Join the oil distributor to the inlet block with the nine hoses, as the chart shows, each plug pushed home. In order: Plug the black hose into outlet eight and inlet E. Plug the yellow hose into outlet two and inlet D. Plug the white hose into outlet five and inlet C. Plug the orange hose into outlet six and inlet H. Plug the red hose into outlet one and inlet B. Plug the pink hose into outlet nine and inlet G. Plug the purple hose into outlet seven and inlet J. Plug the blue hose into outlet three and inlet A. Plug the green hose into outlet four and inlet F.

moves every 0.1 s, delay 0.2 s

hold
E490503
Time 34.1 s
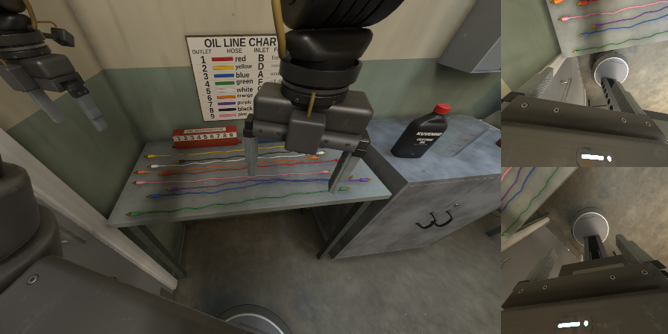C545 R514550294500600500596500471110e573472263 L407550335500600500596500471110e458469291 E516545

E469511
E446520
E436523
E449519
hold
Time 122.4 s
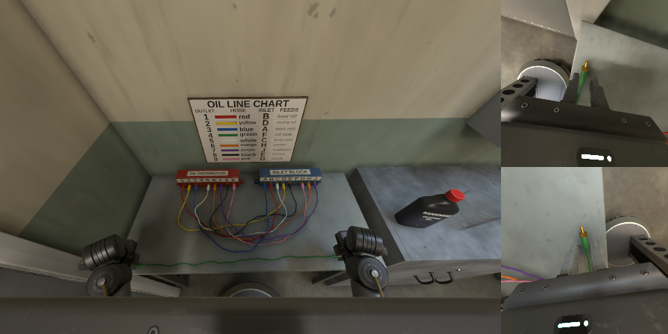C550 R585686290508600504506503400021e569643212 L389686285486599502496497600021e430643214 E500550

R500508499499500500500 L500508499
R500503499
hold
hold
R500500501500500500479 L500500501500500500479
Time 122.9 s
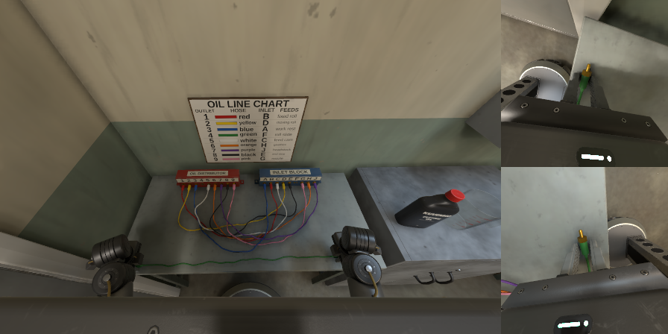C550 R585692290508600500506500400021e570643213 L389692285486599499495500600021e427643214 E500550

hold
hold
hold
hold
hold
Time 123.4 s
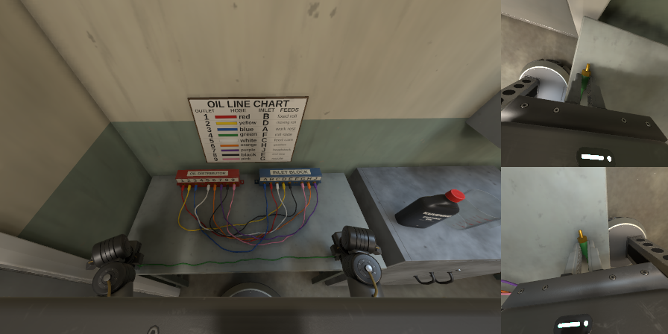C550 R585692290508600500506500400012e570643213 L389692285486599499495500600012e427643214 E500550

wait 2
R499489501502499500500 L501487502502501500500
R498476504503497500500 L503474506504504500500
R497466511506489500500 L506463516506512501500
R496463520508481499500 L508460528508521501500
R495471534506476499500 L508471545505526502500
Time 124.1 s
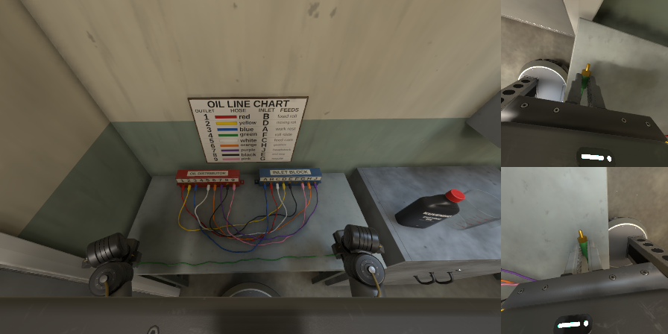C550 R584685292508600504509503400012e570643213 L390685287486599504499496600012e428643214 E500550

R495481546501474498500 L508485558501528502500
R495491554498472498500 L507495566498528503500
R494496555498473497500 L508498567497528502500
R494498555498473498500 L509498567498529502500
R495498553498473498500 L510497565499529502500
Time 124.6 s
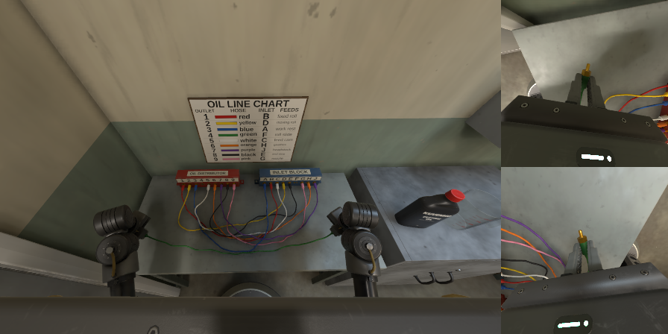C550 R582675312507599512552507415012e569646229 L394674312487598514544493590012e426646232 E500550

R494498553499473499500 L515498563499528502500
R492499553499473499500 L521499560498528501500
R487499553498473499500 L533499554498528501500
R482499550498473499500 L545500546499529501500
R472499543499473499500 L556500533499529501500
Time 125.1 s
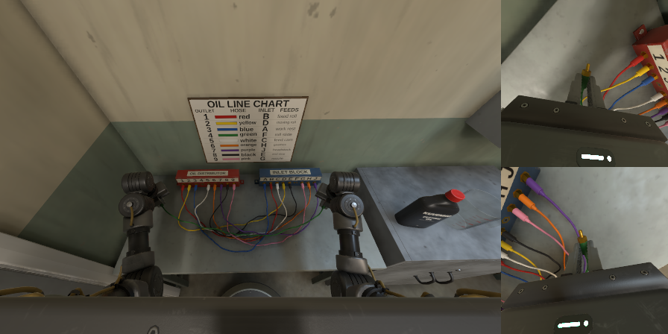C550 R579674339504599511585502448012e568643257 L403674345492598516582498557012e424642261 E500550

R464501534499473499500 L562501522498528500500
R459506526499475500500 L562504515498527500500
R459513519499478500500 L557510514499525499500
R472521514499487500500 L537520512499516499500
R488525511 L518526511
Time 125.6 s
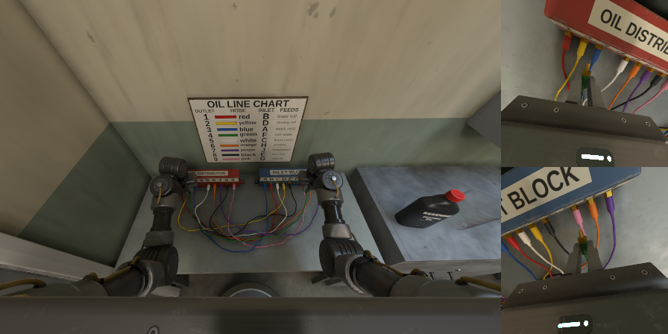C550 R562676359501600509600500492012e563636277 L431675359498599515599501511012e432638274 E500550

R498521510 L505524510500501500500
R500513510501500501500 L501515511
R501506506 L499507508
R501502502
hold
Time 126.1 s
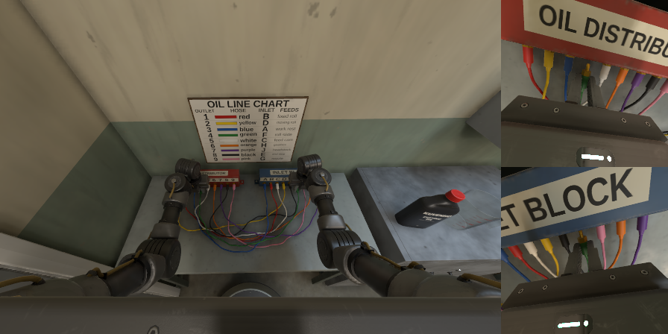C550 R558686365500600508600500501012e562632283 L439685365500599514600500501012e433635280 E500550

hold
hold
R500500503 L500500502
R499500506 L500500506
R499500510 L500500510
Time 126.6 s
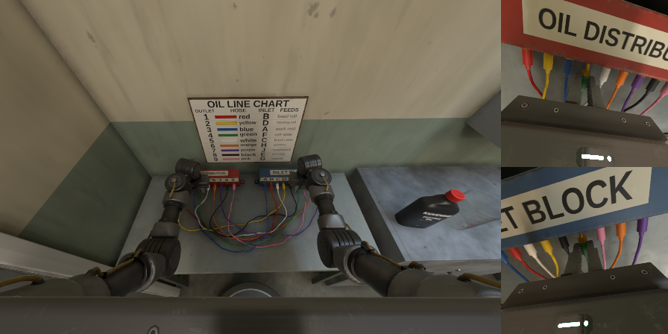C550 R558686365500600508600500500012e562632283 L439685365500599515600500501012e433635280 E500550

R500500512 L500500513
R500500514 L500500514
R500500517 L500500516
R500500516 L500500516
R500500515
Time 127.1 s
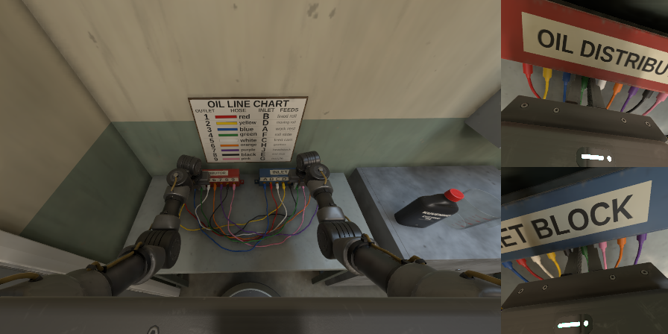C550 R558686371500600507600500500012e562629291 L439685371499599513600501501012e433632288 E500550

R500500506 L500500507
R500500500 L500500499
R500500498 L500500498
L500500498
hold
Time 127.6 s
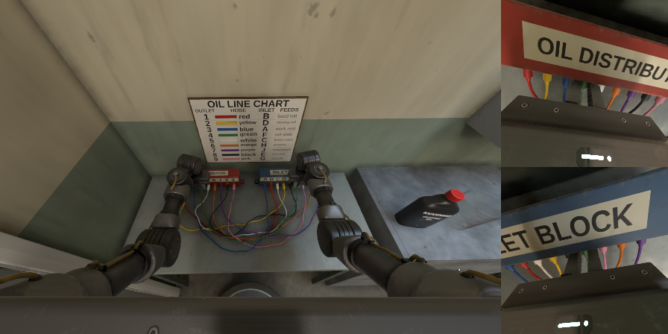C550 R558685370500600508600500500012e562629288 L439685369500599514600500501012e433633284 E500550

hold
R500500499500500500510 L500500499500500500510
R500500499500500500509 L500500499500500500509
hold
L500499499
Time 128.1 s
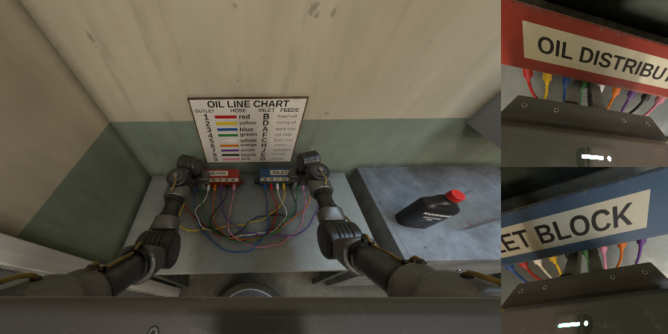C550 R558686370500600508600500500020e562629288 L439685370500599515600500501015e433633284 E500550

R500493500 L500493499
R500482499501500500500 L500482498
R498468495504500500540 L502469495503500500540
R495457488508500500540 L505457489507500500540
R490453479512500500540 L510452479509500500540
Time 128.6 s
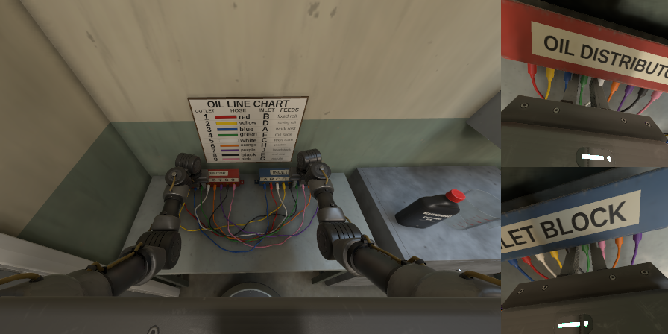C550 R558681369500600509600500500021e562630287 L439681369500599515600500501021e433633284 E500550

R485456470513500500532 L515455470510500500540
R484464468511500500500 L517464468509500500500e514513469
R486473472509500500500 L515473472507500500500
R488481479507500500500 L512480479505500500500
R491487485505500500500 L509487485504500500500
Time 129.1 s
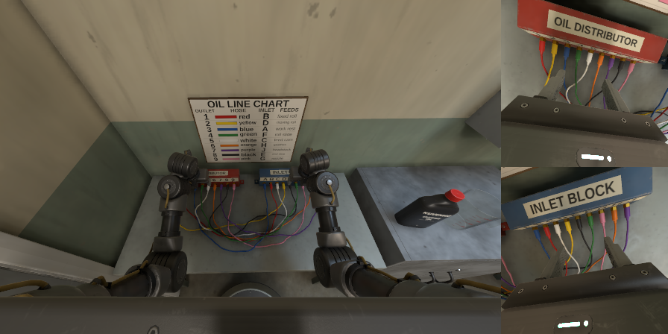C550 R552660358500596529600500500070e558638273 L445659357500595531600500501069e439639272 E500550

R495491490503500500500 L506492491
L503496496
R499499499
L500500500
hold
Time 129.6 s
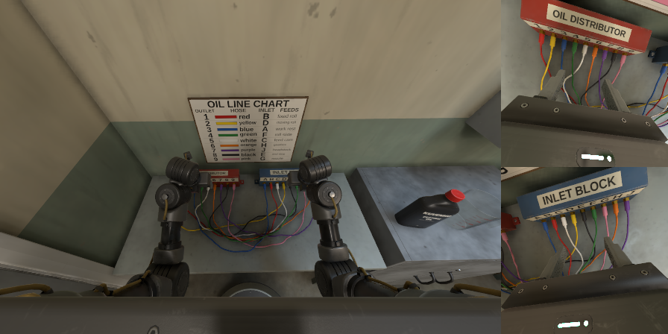C550 R548654352500594535600500500070e558641265 L448654351500594535600500501069e441641265 E500550

hold
hold
hold
hold
hold
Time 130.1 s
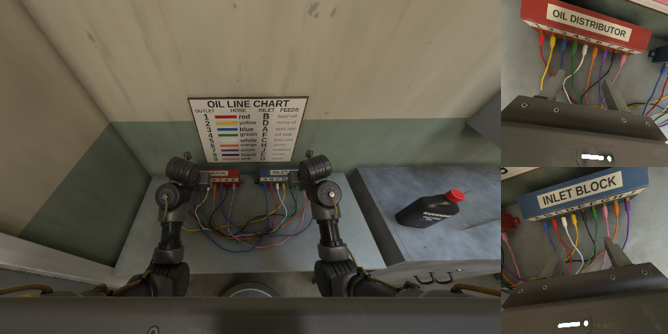C550 R548654352500594535600500500070e558641266 L448654351500594535600500501069e441641265 E500550

hold
hold
hold
hold
hold
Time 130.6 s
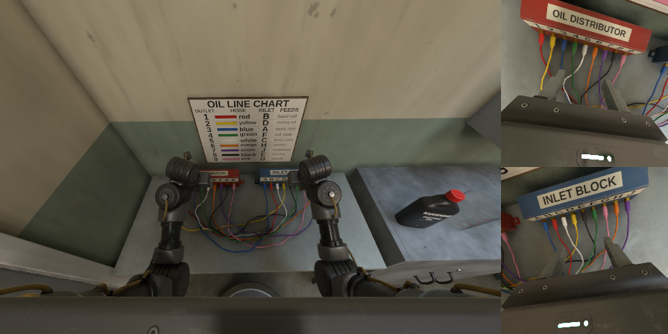C550 R548654352500594535600500500070e558641265 L448654351500594535600500501069e441641265 E500550

hold
hold
hold
hold
hold
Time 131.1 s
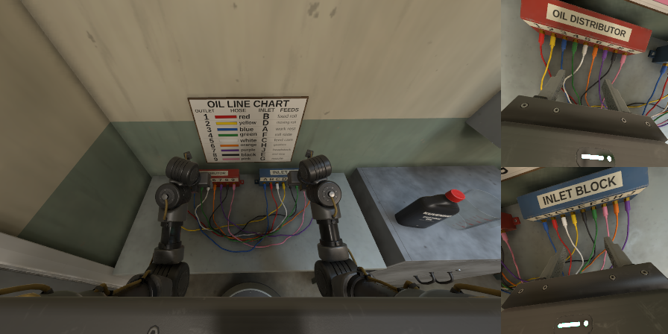C550 R548654352500594535600500500070e558641265 L448654351500594535600500501069e441641265 E500550

done
